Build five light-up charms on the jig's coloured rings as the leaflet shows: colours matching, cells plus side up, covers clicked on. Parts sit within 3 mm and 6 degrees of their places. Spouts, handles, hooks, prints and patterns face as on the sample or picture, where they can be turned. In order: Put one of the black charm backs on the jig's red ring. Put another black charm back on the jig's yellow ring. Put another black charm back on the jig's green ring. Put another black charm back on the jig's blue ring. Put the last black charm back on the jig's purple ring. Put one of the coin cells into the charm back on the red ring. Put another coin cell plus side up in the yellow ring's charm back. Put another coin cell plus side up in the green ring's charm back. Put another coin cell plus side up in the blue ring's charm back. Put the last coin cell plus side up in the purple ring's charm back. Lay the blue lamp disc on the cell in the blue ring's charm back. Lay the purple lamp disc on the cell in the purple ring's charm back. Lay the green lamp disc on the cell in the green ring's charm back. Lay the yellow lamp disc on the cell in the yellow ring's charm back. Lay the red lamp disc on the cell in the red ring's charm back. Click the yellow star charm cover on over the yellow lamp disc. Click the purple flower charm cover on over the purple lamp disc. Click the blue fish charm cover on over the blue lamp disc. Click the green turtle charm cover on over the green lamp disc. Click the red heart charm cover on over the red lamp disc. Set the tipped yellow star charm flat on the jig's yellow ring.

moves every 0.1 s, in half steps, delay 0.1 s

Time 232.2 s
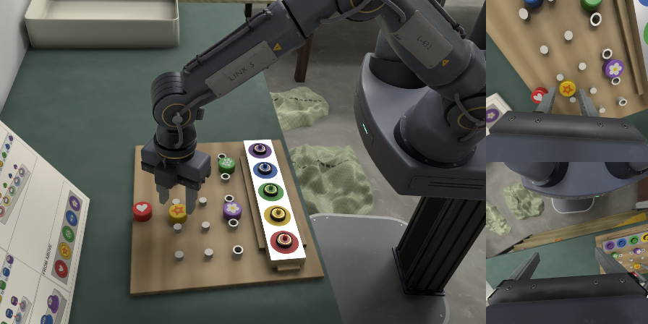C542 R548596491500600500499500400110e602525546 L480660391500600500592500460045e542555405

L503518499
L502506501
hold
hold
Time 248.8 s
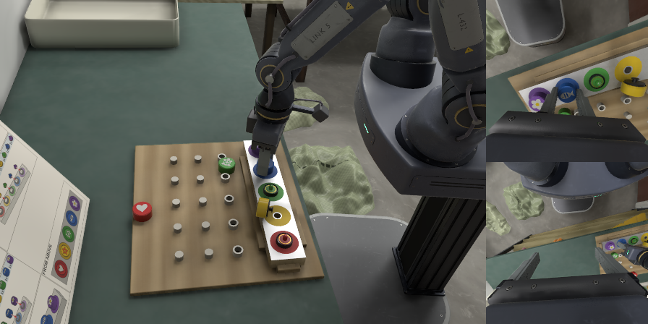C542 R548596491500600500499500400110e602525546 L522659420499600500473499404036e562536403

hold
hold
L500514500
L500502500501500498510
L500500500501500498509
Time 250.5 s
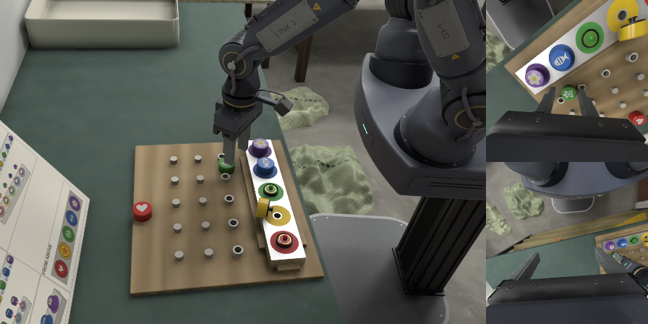C542 R548596491500600500499500400110e602525546 L505657425501600500447500415044e555542403

L492504502
hold
hold
L503516499500504500500
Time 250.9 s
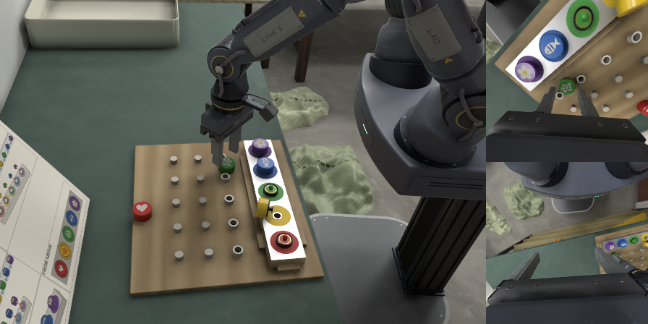C542 R548596491500600500499500400110e602525546 L501659426500600500441500420044e552545404

L503532499500508500500
L503532499
L503518499
L502506501
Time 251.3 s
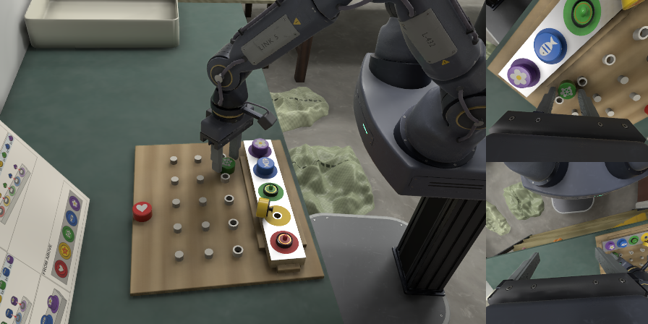C542 R548596491500600500499500400110e602525546 L502664426500600500438500422044e549547404

hold
hold
L503498499500500500482
hold
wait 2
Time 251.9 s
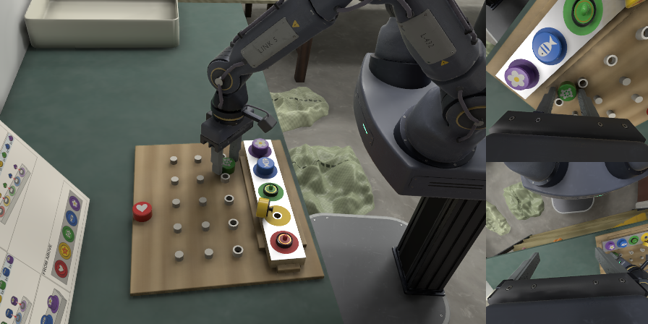C542 R548596491500600500499500400110e602525546 L502665426500600500438500422044e549548404

hold
hold
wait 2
L502496501
L502482501
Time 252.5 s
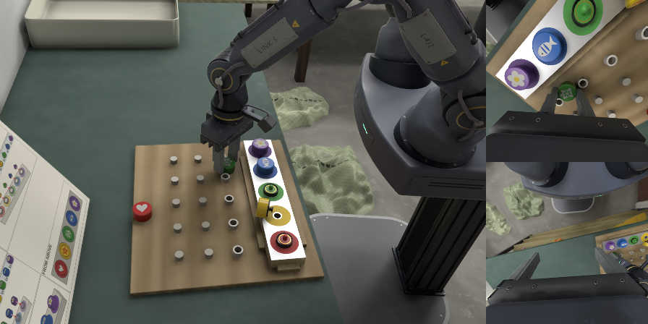C542 R548596491500600500499500400110e602525546 L502665426500600500438500422035e549548404

L504462498
L515444486499492502500
L533438471500482500500
L550456453500472500500
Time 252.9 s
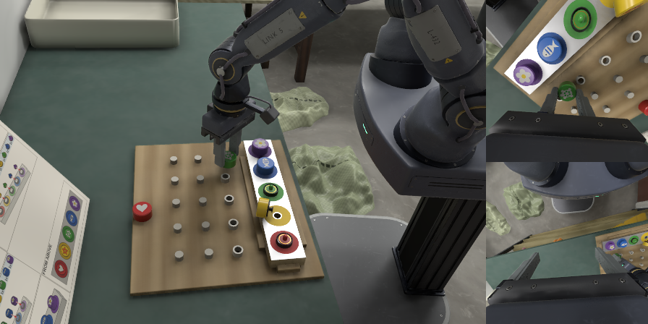C542 R548596491500600500499500400110e602525546 L503658425500600500439500420035e553544403

L562482441500464500500
L567498437500460500500
L566500439501462498500
L558498448501468498500
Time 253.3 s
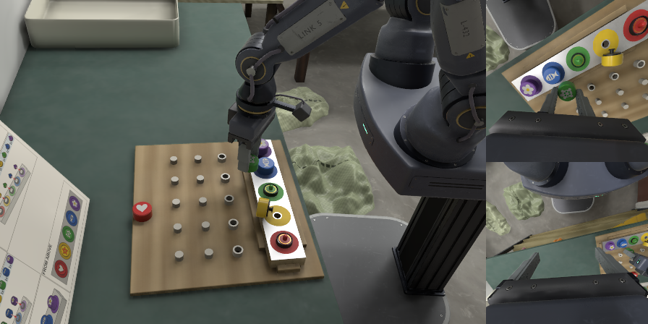C542 R548596491500600500499500400110e602525546 L514653414499600500460500408035e565536398

L543498462498476499500
L524498479
hold
L502498501500500500500
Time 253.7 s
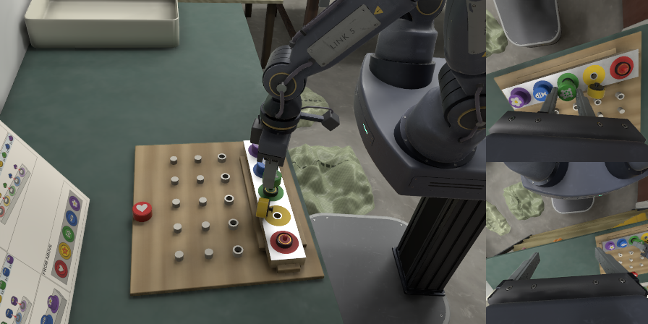C542 R548596491500600500499500400110e602525546 L524653405500600500477500403035e572533395

L502500501
L502502501
L501514498500498500500
L501524498
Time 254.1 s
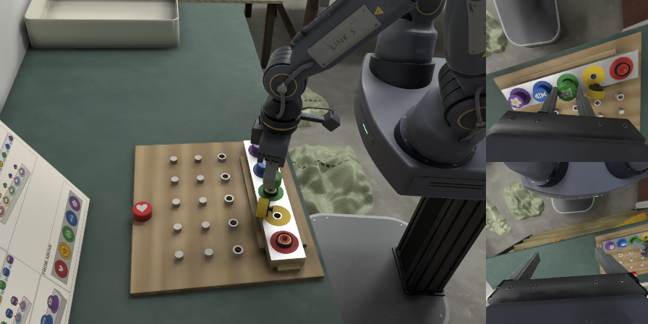C542 R548596491500600500499500400110e602525546 L524653405500600500477500403035e571533395

L500526500
L502524501
L502528501
L502534501
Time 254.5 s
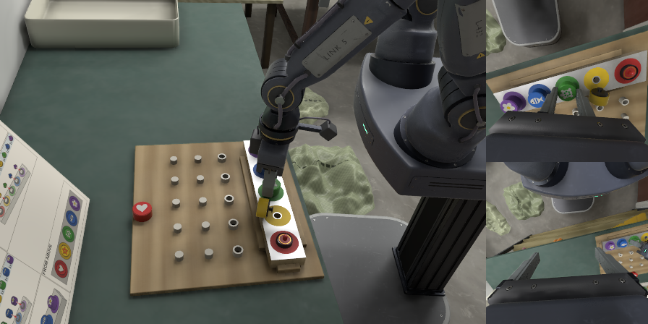C542 R548596491500600500499500400110e602525546 L524659405500600500478500402035e567535395

L502534501
hold
hold
hold
L502516501
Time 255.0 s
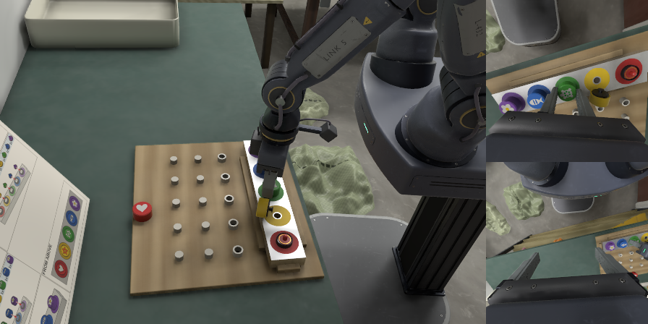C542 R548596491500600500499500400110e602525546 L524659405500600499478499402035e566536396

L502502501502500501510
L502500501502500501509
L502500501
L502498501500500500500
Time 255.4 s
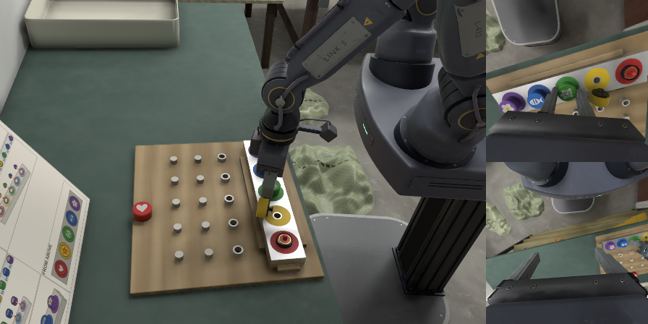C542 R548596491500600500499500400110e602525546 L523659405500600500478500402040e567536395

L502494501
L503478499
L498464499
L481472496
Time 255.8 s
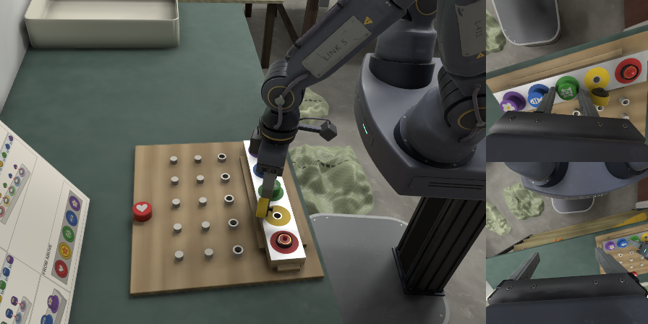C542 R548596491500600500499500400110e602525546 L523657405500600500478500402044e568535395

L458490492500502500500
L435506485500506500500
L417508479500508500500
L409508477500506500500
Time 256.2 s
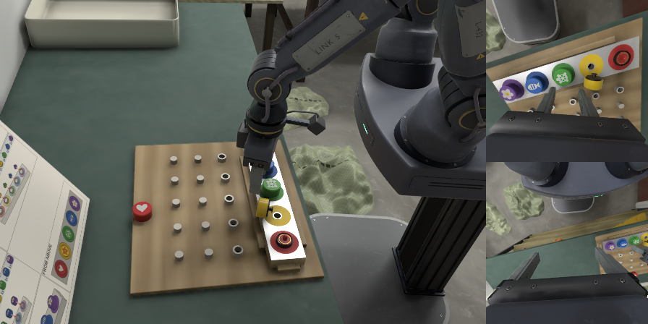C542 R548596491500600500499500400110e602525546 L515655403500600500477500403044e566536395

L411506478500506500500
L411506478499506502500
L411506478499506502500
L408508479499508502500
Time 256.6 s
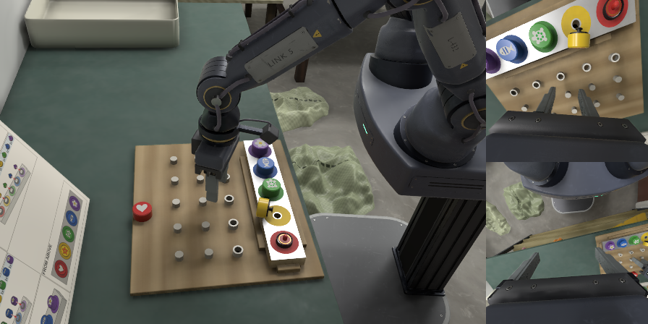C542 R548596491500600500499500400110e602525546 L496656399500600500472500404044e554546394

L410508480500508500500
L410506480500506500500
L411506478501506503500
L427504483
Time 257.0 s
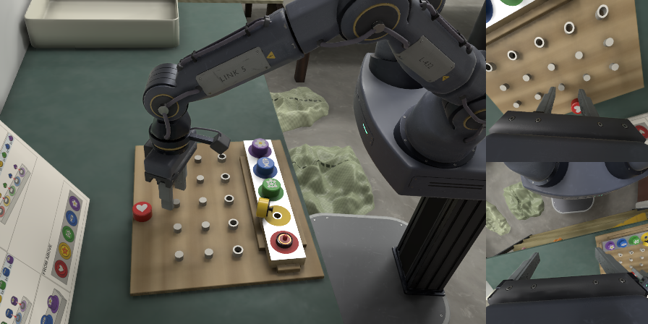C542 R548596491500600500499500400110e602525546 L476658394501600500467500406044e543559394

L445502487499504502500
L472500493
L490500497
hold
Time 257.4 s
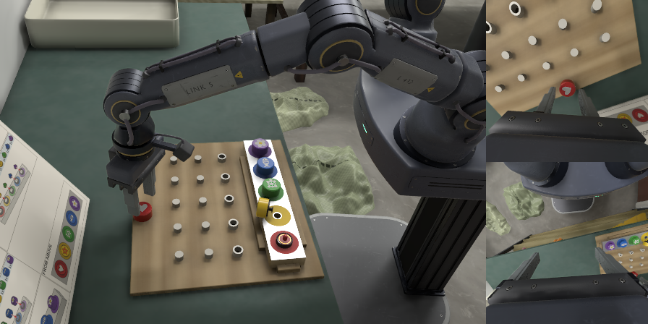C542 R548596491500600500499500400110e602525546 L464659391501600500464500407044e536570395

hold
L502516501
L502530501
L503530502
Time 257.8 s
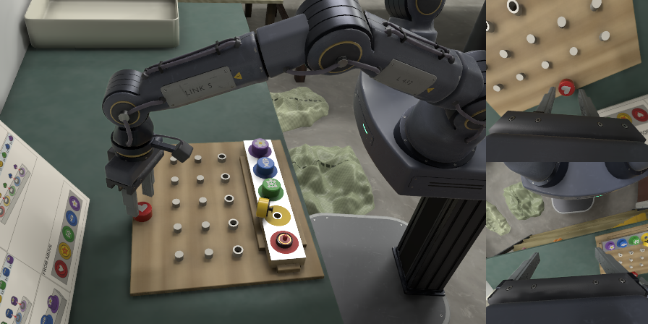C542 R548596491500600500499500400110e602525546 L463660391500600500464500407044e536571395

L503518502500500500483
L502506501
hold
hold
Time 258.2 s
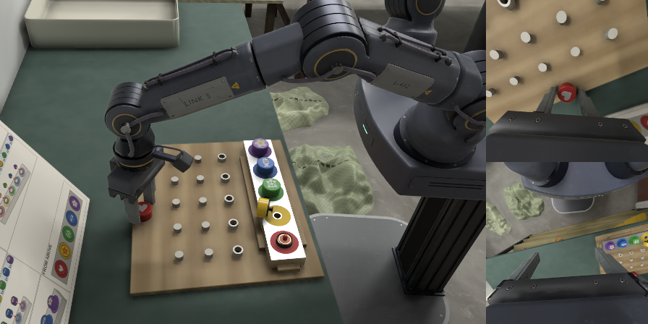C542 R548596491500600500499500400110e602525546 L464665391500600500464500407044e535573395

hold
hold
L502496501
L503480499
L505464499499498502500
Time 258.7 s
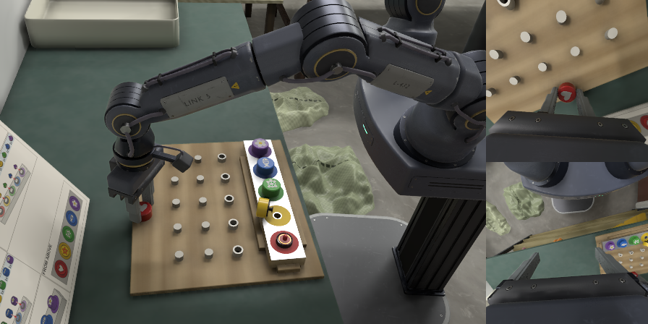C542 R548596491500600500499500400110e602525546 L464665391500600500464500407035e535573395

L525458496499486502500
L550464490500470500500
L576476482503452499500
L595490476503438499500
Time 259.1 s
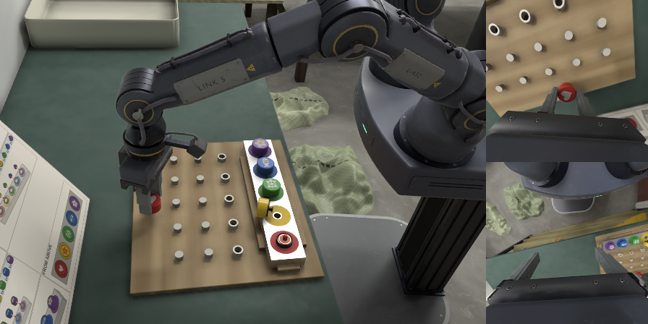C542 R548596491500600500499500400110e602525546 L470657389499600500479500402035e539565394

L603498474500434500500
L602498476498434499500e553442489
L604496477501434498500
L603492474501434498500
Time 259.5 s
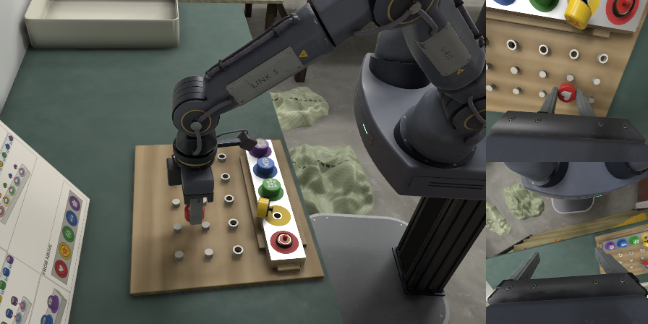C542 R548596491500600500499500400110e602525546 L491657384499600500527500404035e551550391

L603488474500434500500
L602488476500434500500
L603488474501434498500
L599486477501436498500
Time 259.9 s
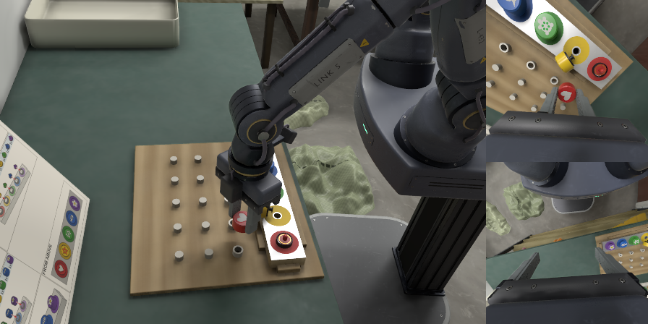C542 R548596491500600500499500400110e602525546 L513655378499600500569501427035e564539390

L584488479500446500500
L562492485500460500500
L535496492499478497500
L513498498499492497500
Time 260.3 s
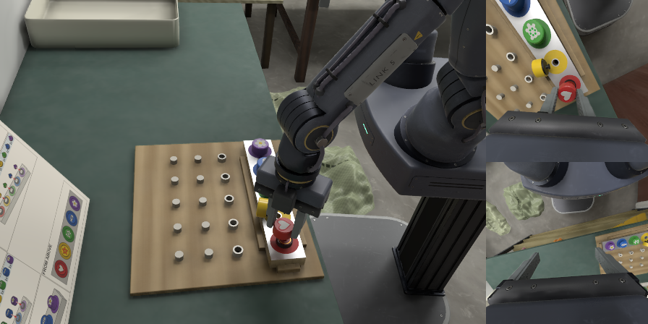C542 R548596491500600500499500400110e602525546 L529653374499600500590501456035e574533390

hold
hold
L502512501
L501526498
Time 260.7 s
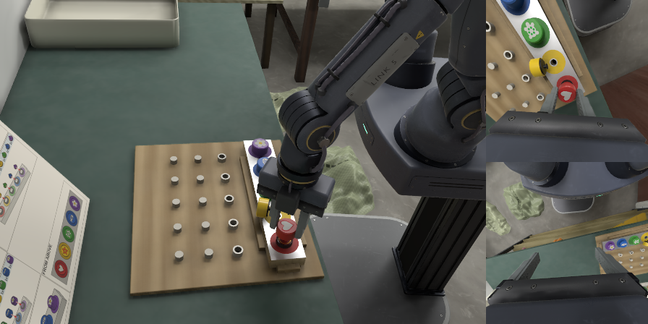C542 R548596491500600500499500400110e602525546 L529653374500600500591500458035e575533391

L501528498
L500522500
L503528502
L502532501
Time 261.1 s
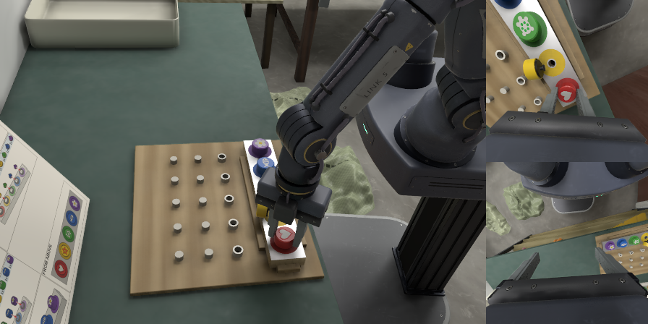C542 R548596491500600500499500400110e602525546 L529659374500600500591500458035e571535390

L502534501
hold
hold
hold
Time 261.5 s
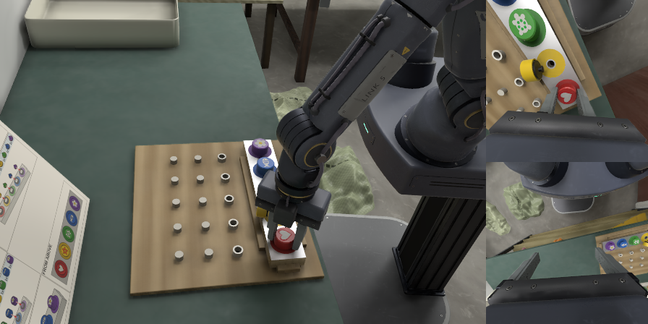C542 R548596491500600500499500400110e602525546 L529660374500600500591500458036e569536390

L502508501
L502500501500500500510
L502498501502500501509
hold
hold
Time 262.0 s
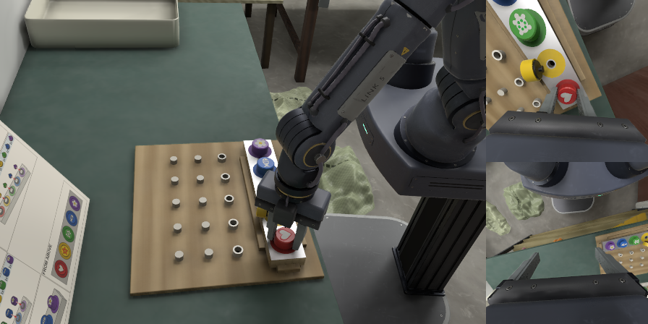C542 R548596491500600500499500400110e602525546 L529661374500600500591500458044e569536390

L503494502
L503474502
L503454499500502500540
L500450488498516499540
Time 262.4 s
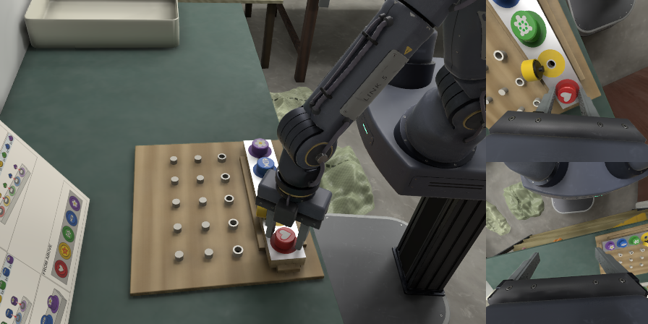C542 R548596490500600500499500400110e602525546 L529659374500600501591500458044e571535390

L500458477498530499540
L497460466500546500540
L497458457500558500540
L499452453500564500532
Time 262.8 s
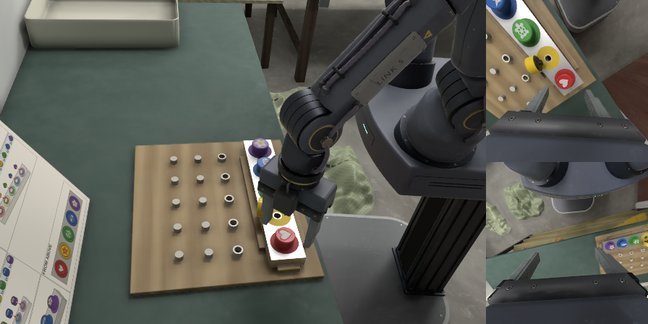C542 R548596491500600500499500400110e602525546 L529649370500600500580500440078e578532388

L498450452500564500500
L498448452500566500500
L498450452500564500500
L498458460499554502500
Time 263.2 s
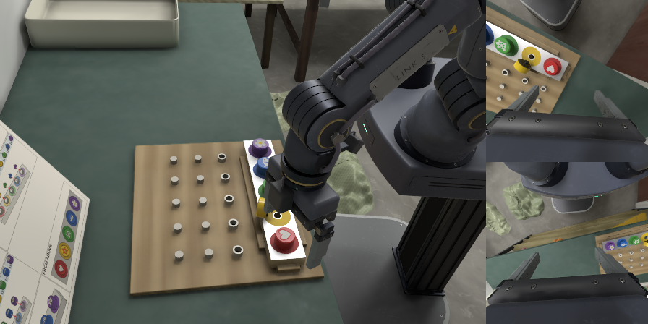C542 R548596490500600500499500400110e602525546 L528639360500600500544500410110e584531385

L500468472500540500500
L501482487500522500500
hold
L502498501
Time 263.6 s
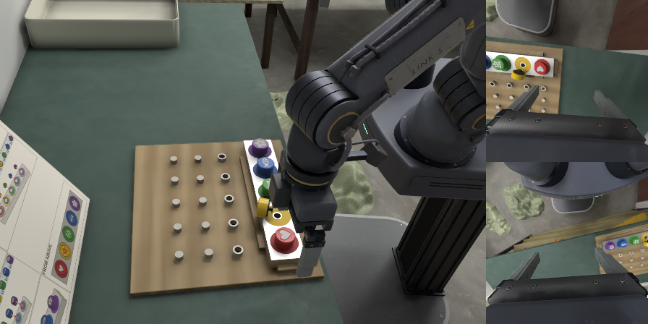C542 R548596490500600500499500400110e602525546 L527632353500600500515501401110e586531383

hold
L501500503498500499500
L497506512501502491500
L494512526501506482500
L487518539503510474500
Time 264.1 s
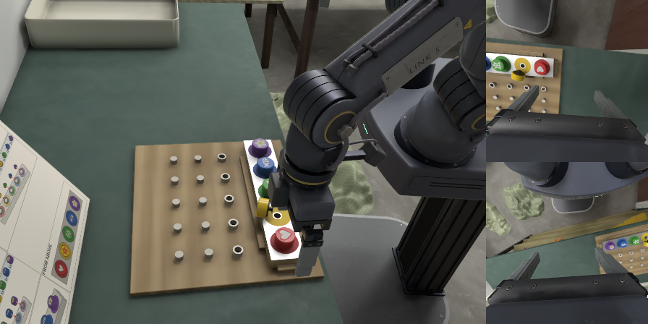C542 R548596490500600500499500400110e602525546 L527633354502600500515500401110e585532383

L483522548503512467460
L483524553503512463460
L483526553502514462460
L483526553501514463500
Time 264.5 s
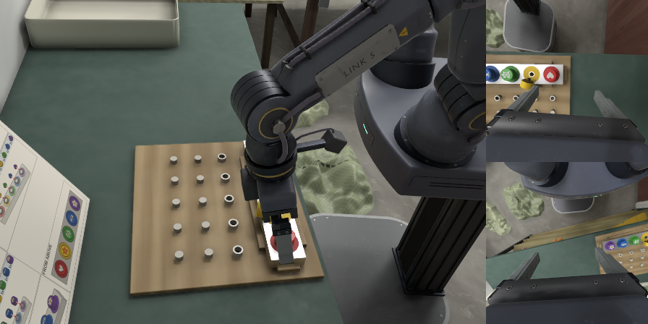C542 R548596490500600500499500400110e602525546 L523637363525597502507500400110e571538385

L483526553501514463460
L483524553501512463463
L483526553499514462500
L483526553498514464500
